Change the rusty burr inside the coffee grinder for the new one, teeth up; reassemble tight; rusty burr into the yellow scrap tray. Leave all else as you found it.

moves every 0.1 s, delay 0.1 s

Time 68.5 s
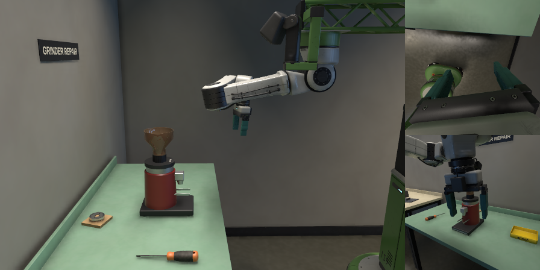C514 R544591629492600504473494596094e513538553

hold
R498495496500502502500
R494487491501505505500
R489479485501509509500
R486473481501511511500
R485470479500512512500
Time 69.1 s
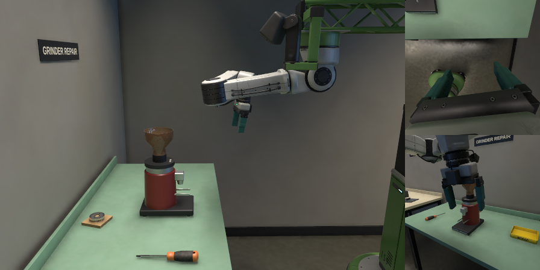C514 R541585625483598507483491598094e512534549

R484470478500512512500
R484470479499512513500
R485469479499511513500
R485469479498511513500
R484469478497511513500
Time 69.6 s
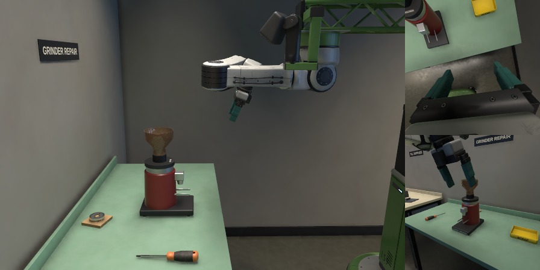C514 R534570614465593511505490599094e511518537

R485471479497511513500e508467474
R487474481498509512500e509472474
R490478485498507509500
R492482489498506507500
R495489493498504505500
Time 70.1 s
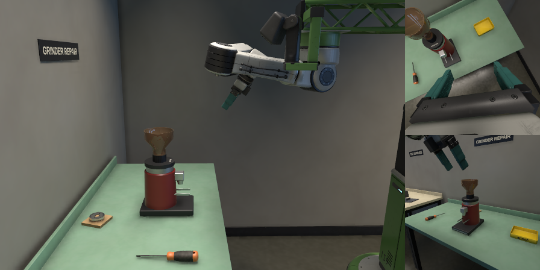C514 R526555603447583516526498597094e515503524

hold
R499499500
hold
hold
B501501501
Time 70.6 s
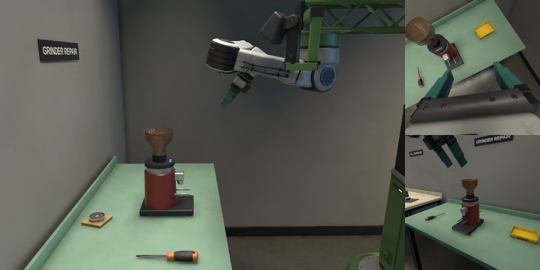C514 R525553602445582516528500596094e517501521

B505502502
B511504504
B517506507
B521508510
B525510511
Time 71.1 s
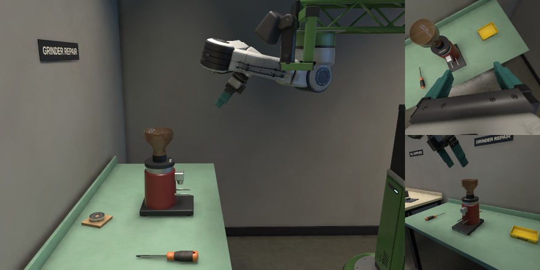C514 R518553598445582515526500596094e512501518

B529511513
B532513514
B534514515
B536514516
B537515517
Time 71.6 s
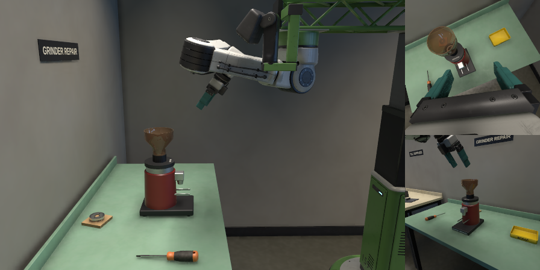C514 R499553586444582512522500598094e496501504

B537515517
B536514516
B535514515
B533513515
B530512514
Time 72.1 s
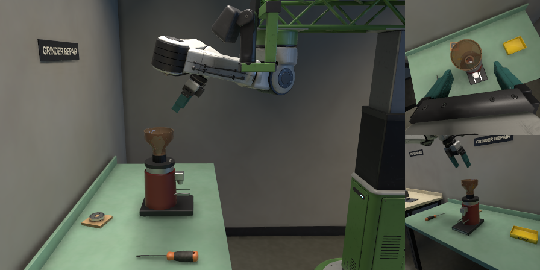C514 R473553567443582508515500599094e477501487

B526510512
B522509509
B517507508
B512505506
B507502503
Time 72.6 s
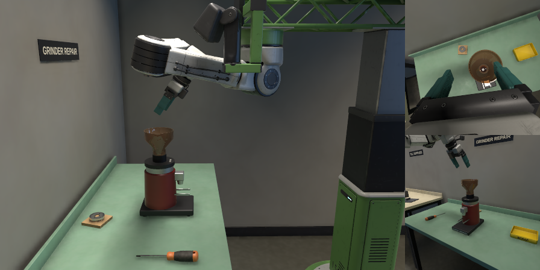C514 R459553555443582506511500599094e465501474

hold
hold
hold
hold
hold
R498508498500500500460
